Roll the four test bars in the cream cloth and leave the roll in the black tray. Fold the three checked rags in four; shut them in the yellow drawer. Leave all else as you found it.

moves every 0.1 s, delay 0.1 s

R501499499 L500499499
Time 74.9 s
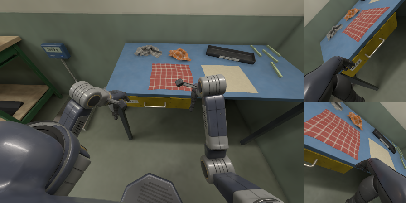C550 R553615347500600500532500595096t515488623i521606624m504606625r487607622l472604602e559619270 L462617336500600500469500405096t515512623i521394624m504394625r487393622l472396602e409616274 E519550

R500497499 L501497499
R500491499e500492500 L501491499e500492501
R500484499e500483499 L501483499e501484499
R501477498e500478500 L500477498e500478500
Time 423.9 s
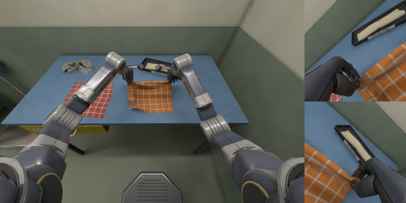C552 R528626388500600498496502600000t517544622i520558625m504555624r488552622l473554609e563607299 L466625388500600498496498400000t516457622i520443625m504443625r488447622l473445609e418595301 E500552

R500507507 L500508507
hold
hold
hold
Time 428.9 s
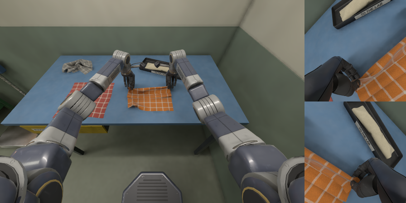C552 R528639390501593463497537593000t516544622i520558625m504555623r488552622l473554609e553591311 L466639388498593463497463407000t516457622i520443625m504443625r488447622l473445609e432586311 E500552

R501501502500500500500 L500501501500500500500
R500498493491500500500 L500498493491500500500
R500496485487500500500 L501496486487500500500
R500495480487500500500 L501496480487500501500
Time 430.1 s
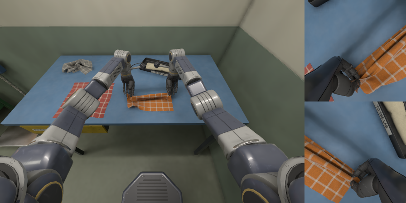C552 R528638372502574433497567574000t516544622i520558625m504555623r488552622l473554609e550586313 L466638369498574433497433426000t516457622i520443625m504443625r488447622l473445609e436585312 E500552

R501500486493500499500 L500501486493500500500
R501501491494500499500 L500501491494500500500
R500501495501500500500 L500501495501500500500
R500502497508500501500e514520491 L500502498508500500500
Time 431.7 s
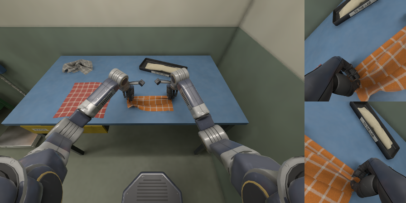C552 R528645371501597476497524597000t516544622i520558625m504555623r488552622l473554609e562615292 L466644367499597476496476403000t516457622i520443625m504443625r488447622l473445609e418605293 E500552

hold
R500499498502500501500 L500500498502500500500
R500500498504500501500 L500502497504500500500
R501501497505500500500 L500503497505500500500
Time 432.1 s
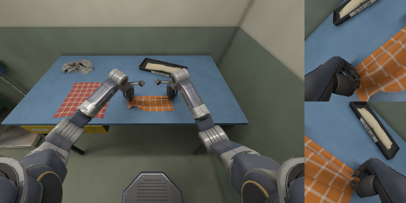C552 R528645370500597478496522597000t516544622i520558625m504555623r488552622l473554609e563615291 L466644367499597478496478403000t516457622i520443625m504443625r488447622l473445609e418606293 E500552

R501501497505500500500 L501504498505500500500
R500501498505500500500 L500504498505500500500e496504494
R500501498504500500500 L500503497504500500500
R500500498
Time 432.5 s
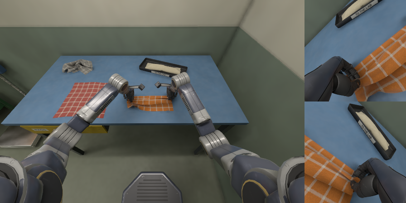C552 R528646370500599485496515599000t516544622i520558625m504555623r488552622l473554609e563618287 L466646367499599485496485401000t516457622i520443625m504443625r488447622l473445609e416608289 E500552

hold
L500501499
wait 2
R501500492 L501500492
R501500485 L501500485
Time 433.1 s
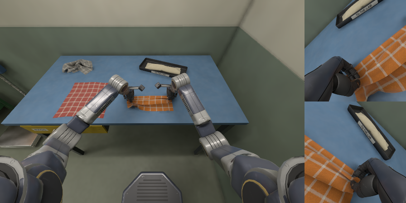C552 R528646370500599486496514599000t516544622i520558625m504555624r488552622l473554609e563619286 L466646366499599486496486401000t516457622i520443625m504443625r488447622l473445609e416609289 E500552

R501500482 L500500481
R500500482 L500500481
R500500482 L501501482
R501500483 L500500483500500500500
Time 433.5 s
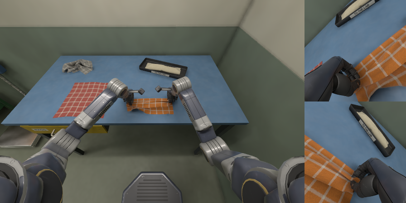C552 R528646363500599486497514599000t516544622i520558625m504555624r488552622l473554609e564622281 L466646360499599486496486401000t516457622i520443625m504443625r488447622l473445609e415612284 E500552

R501500483 L501500482
R500500482 L501500482
R500499482 L500500482e497505489
R500499482 L500500482e497504489
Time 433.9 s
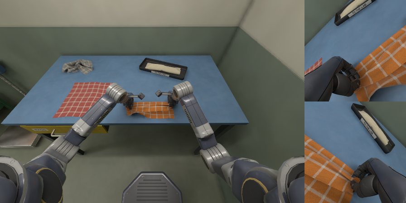C552 R529646356500599486497514599000t516544622i520558625m504555624r488552622l473554609e563626275 L467646352500599486497486401000t516457622i520443625m504443625r488447622l473445609e414615279 E500552

R501500483 L500500482e499506489
R501500483 L501500483e500506489
R501500483 L501500483e500506488
R500500483 L500501482e500506487
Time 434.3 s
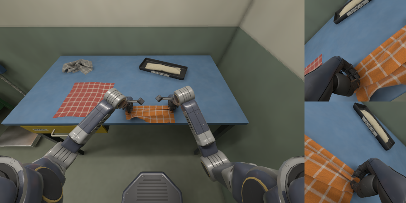C552 R529646349500599486496514599000t516544622i520558625m504555624r488552622l473554609e563628269 L467646345500599486496486401000t516457622i520443625m504443625r488447622l473445609e414618273 E500552

R500500482 L500500482e500506487
R500500482 L500500483e501506488
R501500483 L501501483500500500500e501506487
R501500483 L501500482
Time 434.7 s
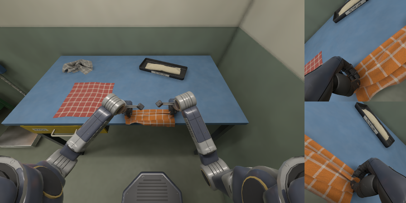C552 R529646341500599486497514599000t516544622i520558625m504555624r488552622l473554609e562630263 L467646338500599486496486401000t516457622i520443625m504443625r488447622l473445609e414621267 E500552

R500500483 L500500482
R500500484 L500501484
R500500490 L500500490
R501500496
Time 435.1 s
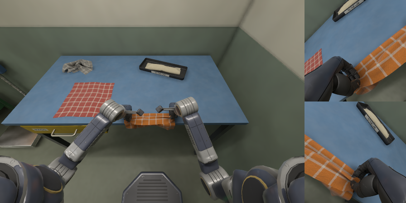C552 R529646334500599486496514599000t516544622i520558625m504555624r488552622l473554609e560632256 L467646331500599487497487401000t516457622i520443625m504443625r488447622l473445609e415623261 E500552

hold
hold
hold
hold
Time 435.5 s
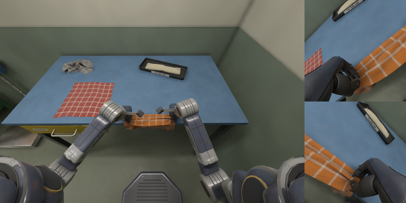C552 R529646333500599486496514599000t516544622i520558625m504555624r488552622l473554609e560632255 L467646330500599486496486401000t516457622i520443625m504443625r488447622l473445609e415624260 E500552

hold
hold
hold
hold
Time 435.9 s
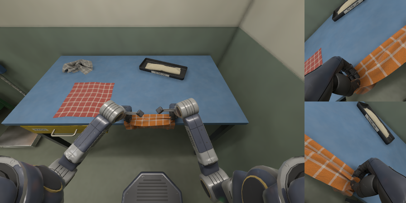C552 R529646334500599486496514599000t516544622i520558625m504555624r488552622l473554609e560632256 L467646330500599486496486401000t516457622i520443625m504443625r488447622l473445609e415624261 E500552

hold
hold
hold
hold
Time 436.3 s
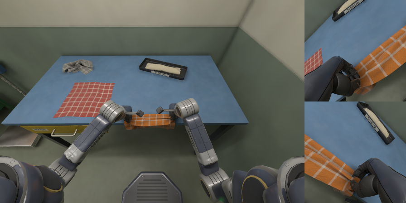C552 R529646334500599486496514599000t516544622i520558625m504555624r488552622l473554609e560632256 L467646330500599486496486401000t516457622i520443625m504443625r488447622l473445609e415624261 E500552

hold
hold
hold
hold
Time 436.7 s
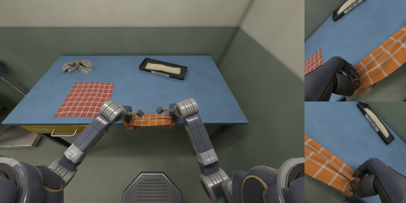C552 R529646334500599486496514599000t516544622i520558625m504555624r488552622l473554609e560632256 L467646330500599486496486401000t516457622i520443625m504443625r488447622l473445609e415624261 E500552

hold
hold
hold
hold
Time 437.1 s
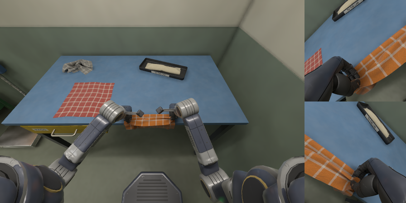C552 R529646334500599486496514599000t516544622i520558625m504555624r488552622l473554609e560632256 L467646330500599486496486401000t516457622i520443625m504443625r488447622l473445609e415624261 E500552

hold
R500486501 L500487500
R500472503 L500473502
R500470505 L500470505
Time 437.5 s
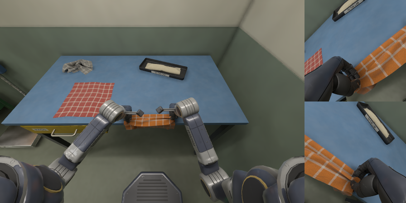C552 R529644334500599486497514599000t516544622i520558625m504555624r488552622l473554609e561632258 L467644330500599486497486401000t516457622i520443625m504443625r488447622l473445609e415623262 E500552

R500474506e508491528 L500474507e494486526
R500477509501500500500e508491526 L501477509501500500500
R500480513502500500500 L500479513502500500500
R500481517502500500500 L500481517502500500500
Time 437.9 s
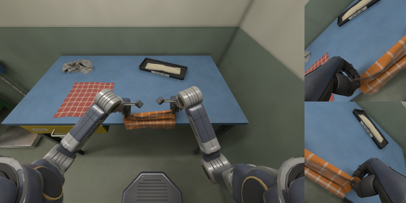C552 R529632337501599487497513599000t516544622i520558625m504555624r488552622l473554609e564628269 L467632333499599487497487401000t516457622i520443625m504443625r488447622l473445609e413617273 E500552

R500482521503500500500 L500483521502500500500
R500485525 L500485525503500500500
R500487526502500501500 L500487526503500500500
R500490525503500500500 L500490525503500500500
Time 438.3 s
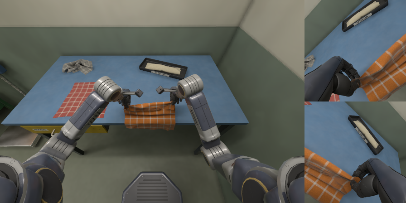C552 R529624347501599490497510599000t516544622i520558625m504555624r488552622l473554609e564623280 L467625343499599490496490401000t516457622i520443625m504443625r488447622l473445609e412612282 E500552

R500494524503500500500 L500494524503500499500
R500497523503500500500 L499497523e500490511
R500499522 L499499522502500500500
R500501522502500500500 L500502522503500500500
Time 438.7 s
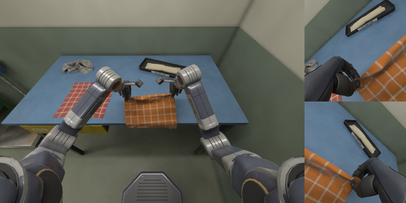C552 R529622358500600493497507600000t516544622i520558625m504555624r488552622l473554609e564618287 L467622354500600493496493400000t516457622i520443625m504443625r488447622l473445609e413607288 E500552

R500503522503500501500 L500503522
R500504521 L500504521502500500500
R500505521502500500500 L500505521503500500500
R500508521503500500500 L500508522
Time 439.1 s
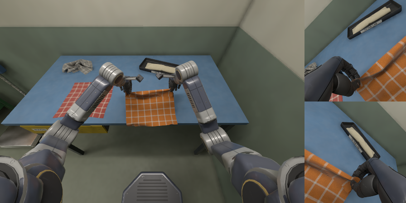C552 R528623368500600496496504600000t516544622i520558625m504555624r488552622l473554609e564616290 L466623365500600496496496400000t516457622i520443625m504443625r488447622l473445609e414605291 E500552

R500510522503500500500 L499510522502500500500
R500513522502500500500 L499512521503500500500e503496505
R500513520502500500500 L499513519
R500508511 L500509511
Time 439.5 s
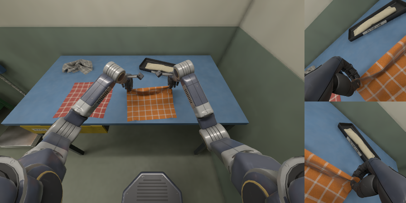C552 R528628379500600498496502600000t516544622i520558625m504555624r488552622l473554609e563614293 L466628375500600499496499400000t516457622i520443625m504443625r488447622l473445609e416604294 E500552

hold
hold
R500499498
L500499499
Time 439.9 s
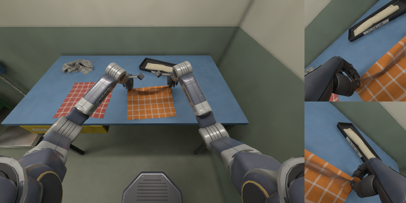C552 R528630382500600500496500600000t516544622i520558625m504555624r488552622l473554609e563613293 L466630378500600500496500400000t516457622i520443625m504443625r488447622l473445609e417604294 E500552

hold
hold
R500499500 L500499500
R500499499
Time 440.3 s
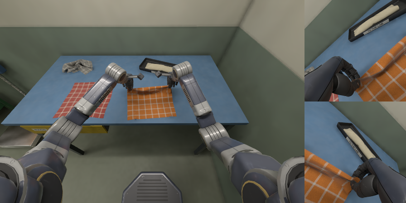C552 R528630382500600500496500600000t516544622i520558625m504555624r488552622l473554609e563613293 L466630378500600500496500400000t516457622i520443625m504443625r488447622l473445609e417604294 E500552

hold
hold
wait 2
R501501497493500500500 L501501496493499500500
R501503495486499499500 L501502492486498500500
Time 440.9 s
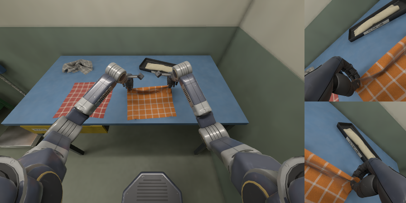C552 R528630382500600500496500600000t516544622i520558625m504555624r488552622l473554609e563613294 L466630378500600500496500400000t516457622i520443625m504443625r488447622l473445609e417603294 E500552

R501503494484498499500 L501502491484499501500
R501503492484498499500 L501503491484499501500
R501502491483499499500 L502503490483498500500
R501502491483499499500 L502502488483498500500
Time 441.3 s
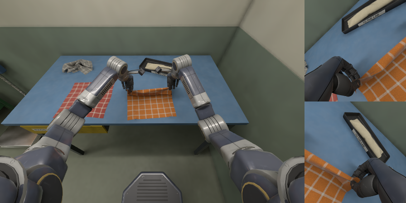C552 R529632379502597477494523597000t516544622i520558625m504555624r488552622l473554609e561607300 L466632374500597477499477403000t516457622i520443625m504443625r488447622l473445609e421598300 E500552

R502502490484498499500 L502502487484499500500
R501503489485498499500 L502503487485499500500
R501503489486499499500 L502503486485499500500
R501503488486499499500 L501503485485498500500
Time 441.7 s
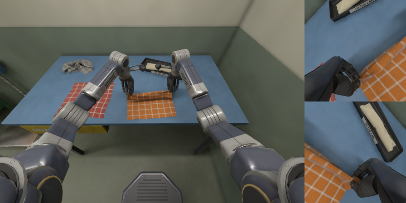C552 R529633374504588453493547588000t516544622i520558625m504555624r488552622l473554609e558599306 L467633368501589454501453411000t516457622i520443625m504443625r488447622l473445609e425594305 E500552

R502503487485498499500 L501502484486498500500
R502503487486498499500 L502502484487499500500
R500501491492499499500 L501502490491500500500
hold
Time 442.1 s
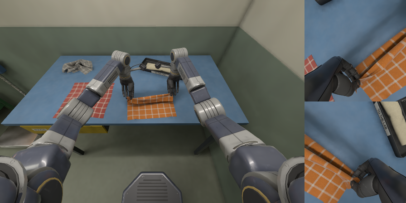C552 R530634368507576435492565575000t516544622i520558625m504555623r488552622l473554609e554593310 L468634361502576435502435424000t516457622i520443625m504443625r488447622l473445609e429592307 E500552

hold
hold
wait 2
R501499498
L500500498
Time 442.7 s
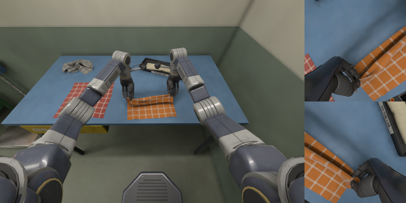C552 R530634367507575434492567574000t516544622i520558625m504555623r488552622l473554609e554592310 L468634360502574433502433426000t516457622i520443625m504443625r488447622l473445609e430592308 E500552

hold
hold
hold
R501501494499500500500 L500501493500499500500
R501503490 L501502488e494505496
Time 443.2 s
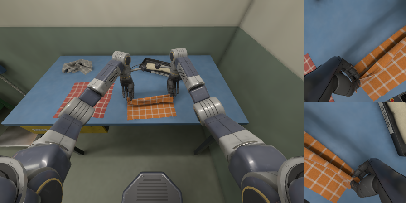C552 R530634367507575434492567574000t516544622i520558625m504555623r488552622l473554609e554592310 L468634360502574433502433426000t516457622i520443625m504443625r488447622l473445609e430592307 E500552

R502504488500499500500 L501504486499499500500
R502504488500499500500e507508495 L502504486
R501505488499499500500 L502505487499499500500
R501506488 L501506487
